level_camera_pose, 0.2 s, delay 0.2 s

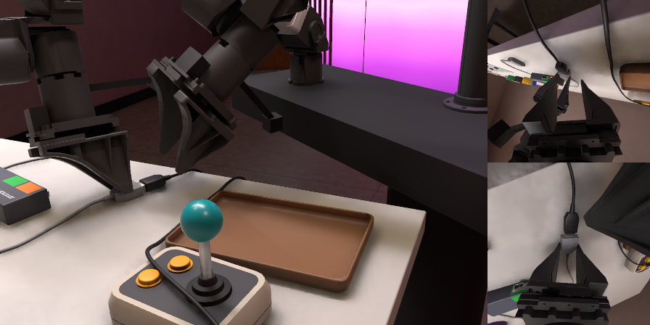R -171 246 553, 13 96 -25, 60 -28 -75, 30. L -101 218 569, -72 64 -26, 54 29 -79, 45. Camera 265, -2 38 93, 100 5 0
R457561388513596475560472425030 L475554392428564474554529421045

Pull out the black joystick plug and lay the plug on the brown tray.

R457561388512596474556472422020 L470557396427564474554530421045
